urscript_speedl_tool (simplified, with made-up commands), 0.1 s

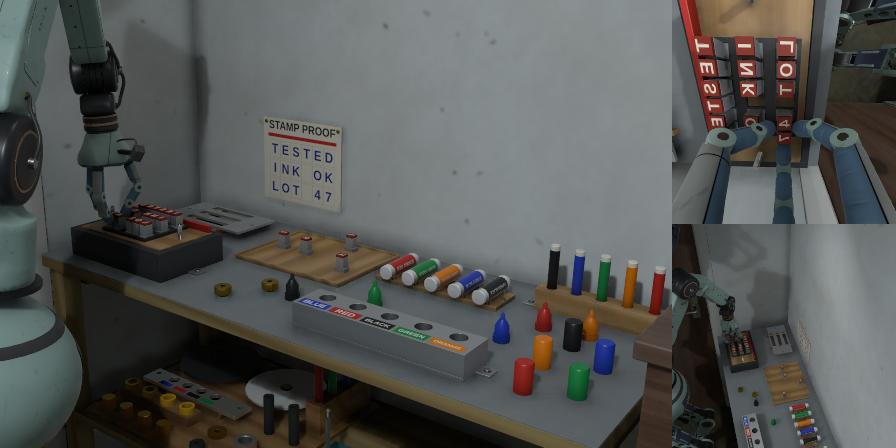R -400 432 1455, 7 100 -3, -91 5 -40, 24, tips 0 -20 146, 18 10 146, -17 9 146. Base. Camera 517, 0 29 96, 100 -1 0

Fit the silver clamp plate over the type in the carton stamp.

speedl(in_tool([0.000, 0.000, 0.000, 0.00, 0.00, 0.00]), a=5)
rq_move(211)
set_thumb([0.000, 0.000, 0.000])
set_index([0.006, 0.005, 0.011])
set_middle([-0.001, 0.008, 0.010])
set_base([0.000, 0.000, 0.00])
